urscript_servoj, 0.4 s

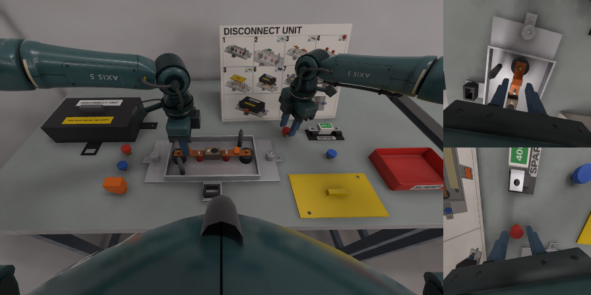R joints 93 35 -107 77 -83 75 -70, 546 -217 32, -1 1 -100, -94 -35 0, 38. L joints 99 29 -108 102 -85 76 -19, 443 96 65, 0 0 -100, 100 1 0, 35. Torso joints 399. Base. Head 0 50. Camera 106 0 456, 64 0 -77, 0 -100 0
servoj([1.6192, 0.6182, -1.8738, 1.3441, -1.4535, 1.3102, -1.2234]) # right
rq_move(167) # right
servoj([1.7288, 0.5092, -1.8774, 1.7777, -1.4830, 1.3224, -0.3256]) # left
rq_move(174) # left
set_torso([0.399])
set_base([0.000, 0.000, 0.0000])
set_head([-0.0009, 0.8729])

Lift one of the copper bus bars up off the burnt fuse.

servoj([1.7437, 0.7952, -1.8651, 1.6584, -1.4555, 1.3884, -0.9308]) # right
rq_move(174) # right
servoj([1.6894, 0.4975, -1.9094, 1.7596, -1.5158, 1.2803, -0.3196]) # left
set_torso([0.402])
